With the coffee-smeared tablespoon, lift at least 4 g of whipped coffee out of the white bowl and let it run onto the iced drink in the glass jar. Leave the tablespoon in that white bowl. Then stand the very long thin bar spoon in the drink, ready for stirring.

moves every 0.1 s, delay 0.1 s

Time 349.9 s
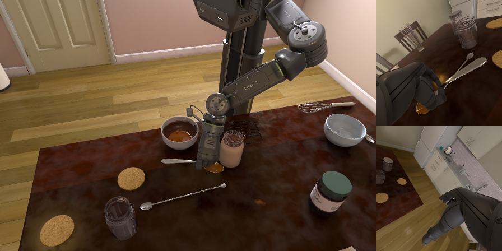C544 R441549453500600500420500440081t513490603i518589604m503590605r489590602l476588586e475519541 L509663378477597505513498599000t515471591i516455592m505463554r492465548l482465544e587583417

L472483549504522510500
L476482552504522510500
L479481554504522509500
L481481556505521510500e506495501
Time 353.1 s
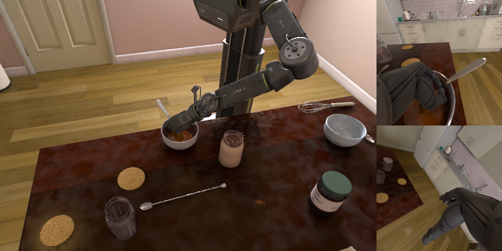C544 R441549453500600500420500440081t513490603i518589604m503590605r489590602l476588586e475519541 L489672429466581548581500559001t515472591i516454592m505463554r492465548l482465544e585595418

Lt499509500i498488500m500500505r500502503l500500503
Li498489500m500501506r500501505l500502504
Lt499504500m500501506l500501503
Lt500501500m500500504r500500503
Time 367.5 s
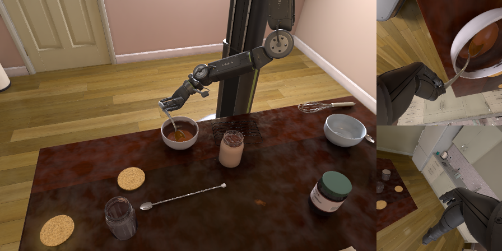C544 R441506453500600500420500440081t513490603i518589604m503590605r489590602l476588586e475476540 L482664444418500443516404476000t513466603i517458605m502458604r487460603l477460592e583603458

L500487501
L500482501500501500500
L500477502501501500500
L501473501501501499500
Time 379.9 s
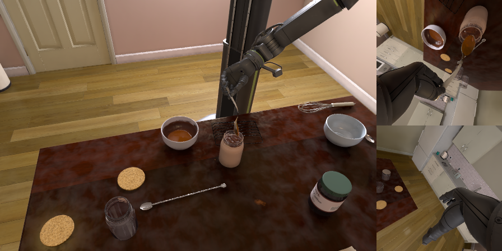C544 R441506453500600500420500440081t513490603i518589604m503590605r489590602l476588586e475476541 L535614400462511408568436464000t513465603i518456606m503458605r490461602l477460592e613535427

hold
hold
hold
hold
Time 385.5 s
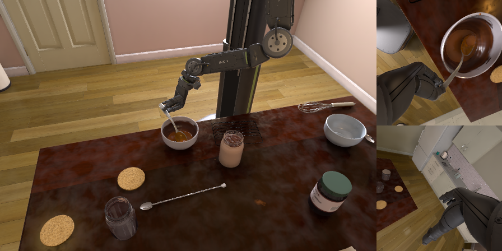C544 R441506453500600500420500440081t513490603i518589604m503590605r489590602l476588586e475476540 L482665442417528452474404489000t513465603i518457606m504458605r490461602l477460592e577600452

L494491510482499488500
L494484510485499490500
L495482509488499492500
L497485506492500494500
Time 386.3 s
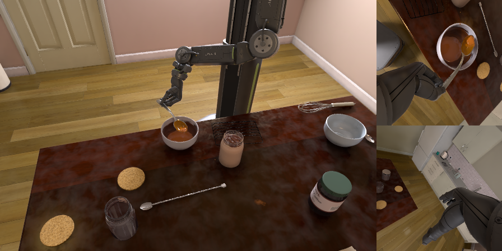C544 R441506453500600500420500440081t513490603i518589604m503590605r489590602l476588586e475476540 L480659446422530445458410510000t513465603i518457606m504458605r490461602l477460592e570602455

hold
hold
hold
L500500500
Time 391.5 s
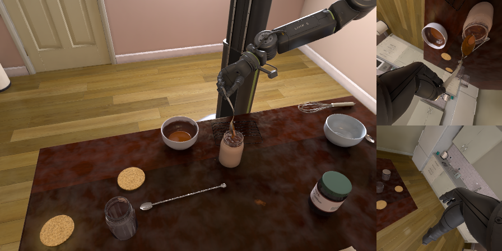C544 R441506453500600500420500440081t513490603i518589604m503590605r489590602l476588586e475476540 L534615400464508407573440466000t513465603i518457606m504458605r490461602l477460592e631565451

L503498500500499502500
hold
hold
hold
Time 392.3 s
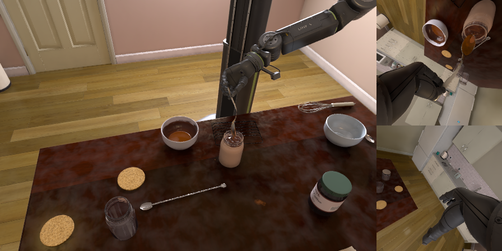C544 R441506453500600500420500440081t513490603i518589604m503590605r489590602l476588586e475476540 L535614400465508407574442467000t513465603i518457606m504458605r490461602l477460592e632565453

hold
hold
hold
hold
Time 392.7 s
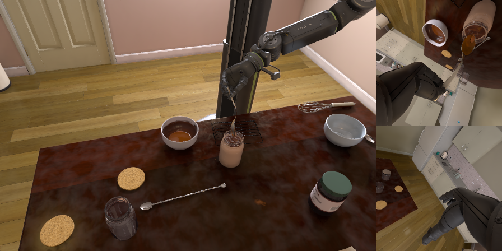C544 R441506453500600500420500440081t513490603i518589604m503590605r489590602l476588586e475476540 L535614400465508407574442467000t513465603i518457606m504458605r490461602l477460592e632565453

hold
hold
hold
hold
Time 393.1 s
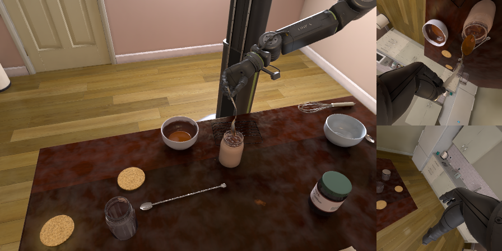C544 R441506453500600500420500440081t513490603i518589604m503590605r489590602l476588586e475476540 L535614400465508407574442467000t513465603i518457606m504458605r490461602l477460592e632565453

hold
hold
hold
L500499502
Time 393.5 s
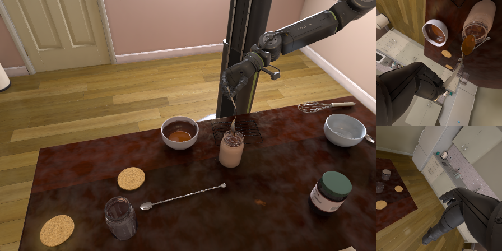C544 R441506453500600500420500440081t513490603i518589604m503590605r489590602l476588586e475476540 L535614400465508407574442467000t513465603i518457606m504458605r490461602l477460592e632565453

hold
hold
hold
L500499502
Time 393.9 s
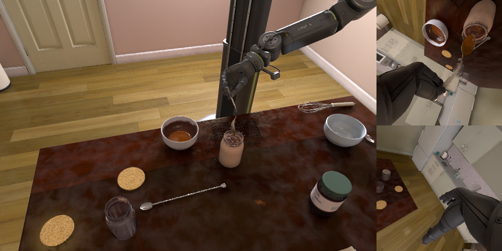C544 R441506453500600500420500440081t513490603i518589604m503590605r489590602l476588586e475476540 L535614400464508407574442467000t513465603i518457606m504458605r490461602l477460592e632566453

hold
hold
hold
hold
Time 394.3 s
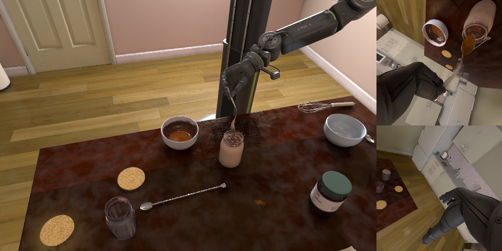C544 R441506453500600500420500440081t513490603i518589604m503590605r489590602l476588586e475476540 L535614400464508407574442467000t513465603i518457606m504458605r490461602l477460592e632566453

hold
hold
hold
hold
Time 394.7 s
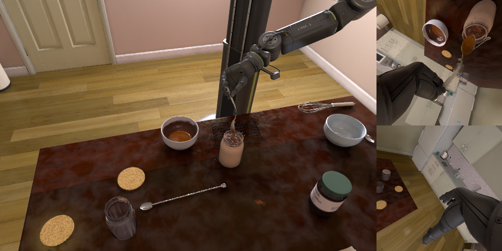C544 R441506453500600500420500440081t513490603i518589604m503590605r489590602l476588586e475476540 L535614400464508407574442467000t513465603i518457606m504458605r490461602l477460592e632566453

hold
hold
hold
hold
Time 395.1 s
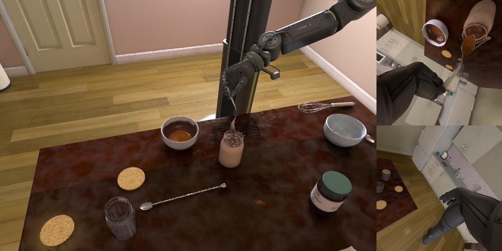C544 R441506453500600500420500440081t513490603i518589604m503590605r489590602l476588586e475476540 L535614400464508407574442467000t513465603i518457606m504458605r490461602l477460592e632566453

hold
L491500506499504494500
L483501510497508487500
L475502513496511481500
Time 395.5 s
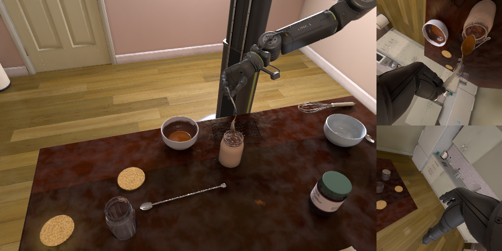C544 R441506453500600500420500440081t513490603i518589604m503590605r489590602l476588586e475476540 L534615401463508407572440466000t513465603i518457606m504458605r490461602l477460592e630563449

L473502513495513479500
L473502513495513478500
L475502513495513477500
L474503516495513478500
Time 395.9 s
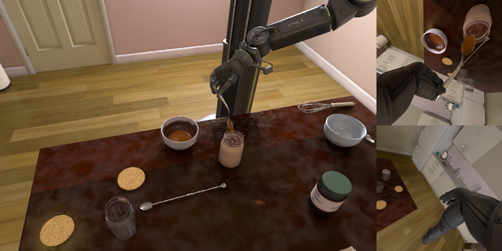C544 R441506452500600500420500440081t513490603i518589604m503590605r489590602l476588586e475476540 L525616405454513412553424461000t513465603i518457606m504458605r490461602l477460592e620556435

L472505520494514478500
L468507527494516480500
L463509533493518481500
L459511539492519483500
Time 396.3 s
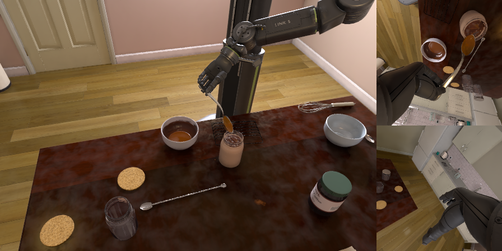C544 R442506453500600500420500440081t513490603i518589604m503590605r489590602l476588586e475476540 L516618411445519418528412461000t513465603i518457606m504458605r490461602l477460592e612564433

L457513543492520484500
L455514546493520487500
L455514548494521489500
L454513549496522493500
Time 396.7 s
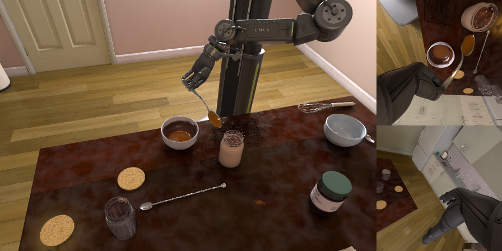C544 R441506452500600500420500440081t513490603i518589604m503590605r489590602l476588586e475476540 L502622423433523429505407465000t513465603i518457606m504458605r490461602l477460592e600579435

L453513550498523497500
L455515547502522501500
L459517542505520504500
L467522533509517507500
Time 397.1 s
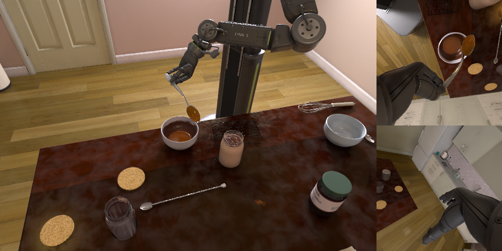C544 R441506453500600500420500440081t513490603i518589604m503590605r489590602l476588586e475476540 L488627438419524446494406466000t513465603i518457606m504458605r490461602l477460592e589587437

L477527524512513510500
L488533513516508512500
L497537504518504513500
L503535497517501512500
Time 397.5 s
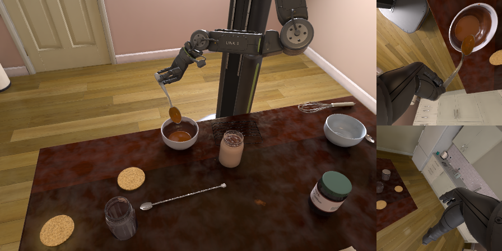C544 R441506453500600500420500440081t513490603i518589604m503590605r489590602l476588586e475476540 L479637446410521462499412453000t513465603i518457606m504459605r490461602l477460592e587589439

L505531494513500510500
L505530495509500506500
L503529498504500503500
L501525502499500499500e494511511
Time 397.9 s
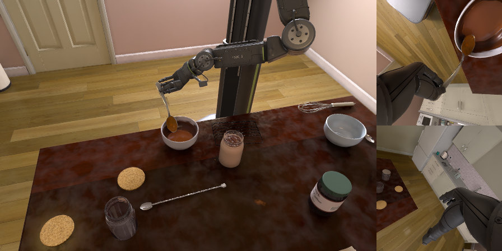C544 R441506452500600500420500440081t513490603i518589604m503590605r489590602l476588586e475476540 L480646445408518464506418443000t513465603i518457606m504458605r490461602l477460592e588590440

L499519504494500496500
L498516505490500493500
L498514505487500491500
L499515505486500490500
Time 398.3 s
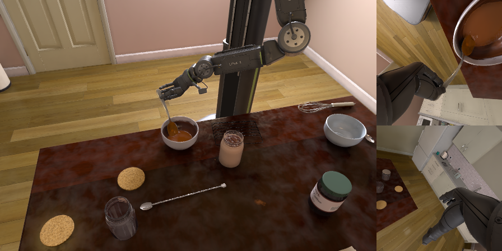C544 R441506453500600500420500440081t513490603i518589604m503590605r489590602l476588586e475476540 L480653445409520463502414450000t513465603i518457606m504458605r490461602l477460592e586594444

L499514503486500491500
L501514501487499491500
L502513499488499492500
L503512498490499493500
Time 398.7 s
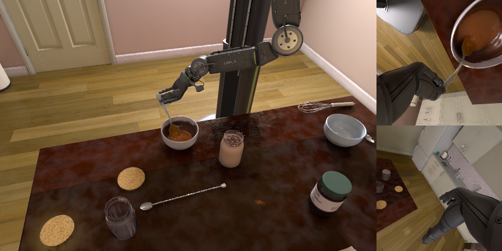C544 R441506453500600500420500440081t513490603i518589604m503590605r489590602l476588586e475476540 L480658446411523460493408462000t513465603i518457606m504458605r490461602l477460592e584597448

L503511497491500494500
L504511496491500494500
L504511496491500494500
L504510495491500494500
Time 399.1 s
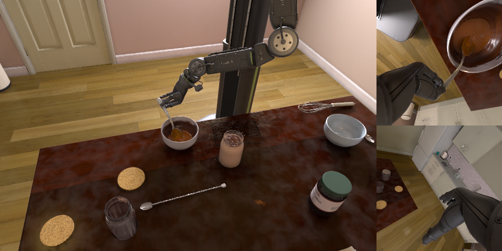C544 R441506453500600500420500440081t513490603i518589604m503590605r489590602l476588586e475476540 L481661444413525458488405470000t513465603i518457606m504458605r490461602l477460592e582599450

L504509496490500493500
L503507497488500492500
L502506500486500490500
L499505503483500488500
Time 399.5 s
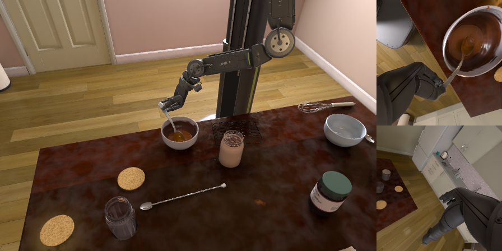C544 R441506453500600500420500440081t513490603i518589604m503590605r489590602l476588586e475476540 L482665442415527455479404483000t513465603i518457606m504459605r490461602l477460592e580600452

L497503506481500487500
L495500509480500486500e477511519
L494496511480499486500
L494486510483499489500
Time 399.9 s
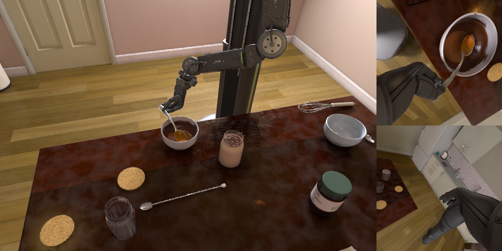C544 R441506453500600500420500440081t513490603i518589604m503590605r489590602l476588586e475476540 L481665444419529449466406502000t513465603i518457606m504459605r490461602l477460592e574603457

L495479508488499492500
L497480506493500495500
hold
L500495502498500499500
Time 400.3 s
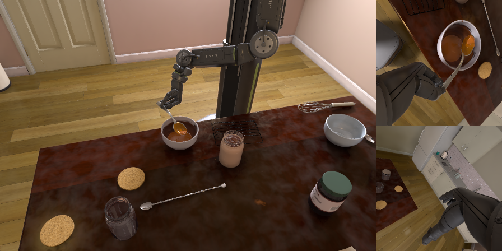C544 R441506453500600500420500440081t513490603i518589604m503590605r489590602l476588586e475476540 L480661446421529446459409511000t513465603i518457606m504459605r490461602l477460592e571604458

L501498501
hold
hold
hold
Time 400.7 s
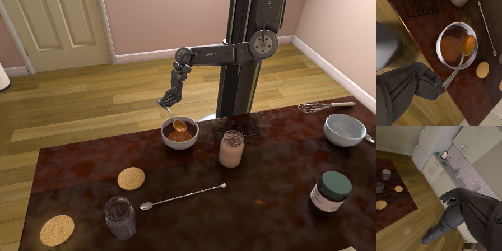C544 R441506453500600500420500440081t513490603i518589604m503590605r489590602l476588586e475476540 L480660446421529446459410512000t513465603i518457606m504459605r490461602l477460592e571604458

hold
hold
L501500500
hold
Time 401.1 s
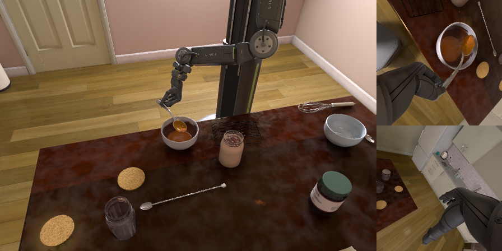C544 R441506453500600500420500440081t513490603i518589604m503590605r489590602l476588586e475476540 L480660446421529446459410512000t513465603i518457606m504459605r490461602l477460592e571604458

hold
hold
L506491499499500501500
L512483497
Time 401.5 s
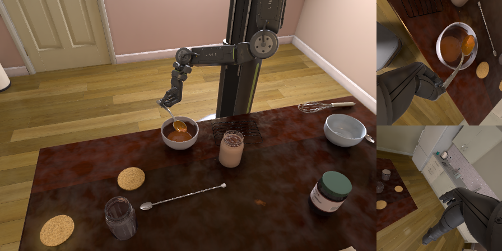C544 R441506453500600500420500440081t513490603i518589604m503590605r489590602l476588586e475476540 L480660446421529446459410512000t513465603i518457606m504459605r490461602l477460592e571604458

L522471493498499503500
L530464489498498504500
L536462485499496505500
L539463480500494505500
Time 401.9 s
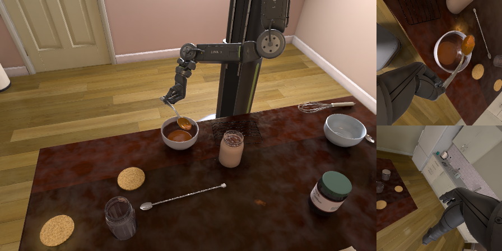C544 R441506453500600500420500440081t513490603i518589604m503590605r489590602l476588586e475476540 L486652443421526444461409513000t513465603i518457606m504459605r490461602l477460592e580601453

L541468475501491505500
L542474471502488506500
L543479468504485506500
L541482466505483507500
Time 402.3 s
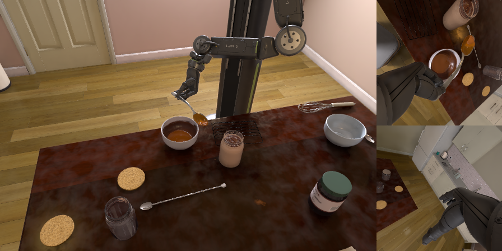C544 R441506453500600500420500440081t513490603i518589604m503590605r489590602l476588586e475476540 L499642435425523438465407508000t513465603i518457606m504459605r490461602l477460592e592594447

L537483466507483508500
L532483468508483510500
L525481472509485513500
L518480475509486515500i497530480m501509495r501505497
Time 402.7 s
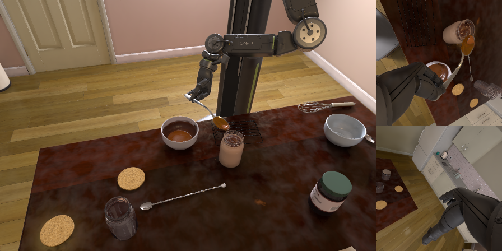C544 R441506452500600500420500440081t513490603i518589604m503590605r489590602l476588586e475476540 L511637424435522427474404495000t513465603i518457606m504459605r490461602l477460592e601586443

L512478479510487517500e520481493
L508478481511487518500
L506477482511487520500m502511493r500504497
L505476482511487520500
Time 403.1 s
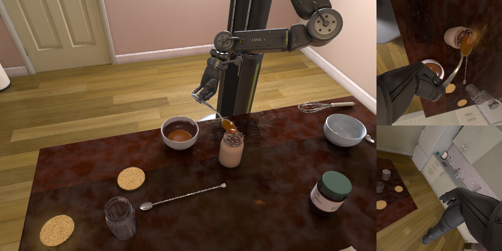C544 R441506453500600500420500440081t513490603i518589604m503590605r489590602l476588586e475476540 L515631417443520421493402481000t513465603i517457606m502459604r490462602l477460592e608580441

L507477483511488521500
L509478484510488521500m500507496r501502499
L511480485509489521500t501469482m499506497
L514482486509489522500
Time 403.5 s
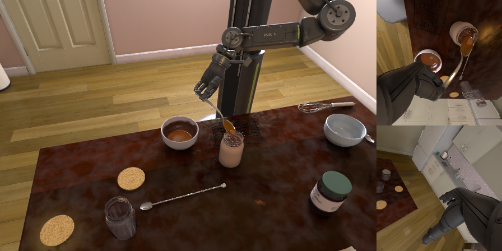C544 R441506452500600500420500440081t513490603i518589604m503590605r489590602l476588586e475476540 L518623410450517415521407469000t514465603i517457606m503459605r490462601l477460592e613574439

L518484486508490522500m501509495
L521485487507490523500m502510493e527483513
L523487488506490523500m502511492e529491521
L525488489506490523500e530500531
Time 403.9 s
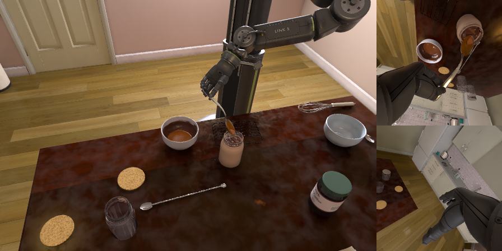C544 R441506452500600500420500440081t513490603i518589604m503590605r489590602l476588586e475476541 L523619406455514412543417465000t514465603i517457606m502459604r490462602l477460592e621568442

L526488489506490523500m502510494
L527489489505491523500m500507495
L524490490504492520500
L520492492503493516500m501509494
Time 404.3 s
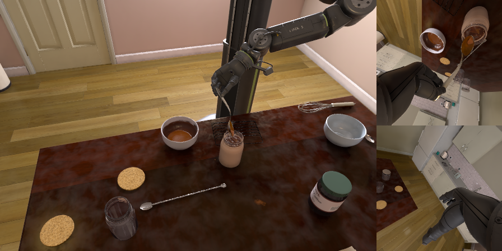C544 R441506453500600500420500440081t513490603i518589604m503590605r489590602l476588586e475476540 L532615402462509408567435466000t514465603i517457606m502459604r490461602l477460592e629570454

L513494495502495510500m503512493
Lt501469482m502511494
Lm500507496
hold
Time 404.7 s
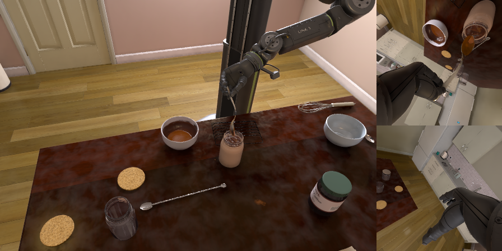C544 R441506453500600500420500440081t513490603i518589604m503590605r489590602l476588586e475476540 L535614400465508407574441467000t514465603i517457606m504459604r490461602l477460592e632572459

hold
hold
hold
hold
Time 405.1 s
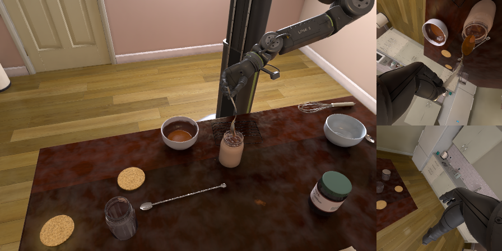C544 R441506453500600500420500440081t513490603i518589604m503590605r489590602l476588586e475476540 L535614400465508406574442468000t514465603i517457606m504458605r490461602l477460592e632572460

hold
hold
hold
hold
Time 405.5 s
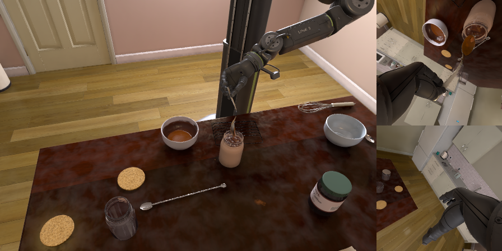C544 R441506453500600500420500440081t513490603i518589604m503590605r489590602l476588586e475476540 L535614400465508406574442468000t514465603i517457606m504458605r490461602l477460592e632572460

hold
hold
hold
hold
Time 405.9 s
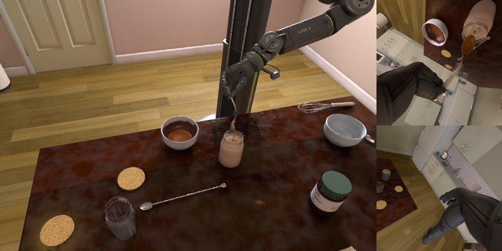C544 R441506453500600500420500440081t513490603i518589604m503590605r489590602l476588586e475476540 L535614400465508406574442468000t514465603i517457606m504458605r490461602l477460592e632572460

hold
hold
hold
hold
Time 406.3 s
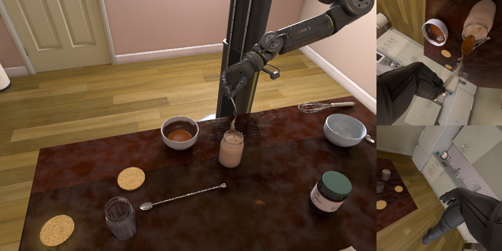C544 R441506453500600500420500440081t513490603i518589604m503590605r489590602l476588586e475476540 L535614400465508406574442468000t514465603i517457606m504458605r490461602l477460592e632572460

hold
L500499503
hold
hold
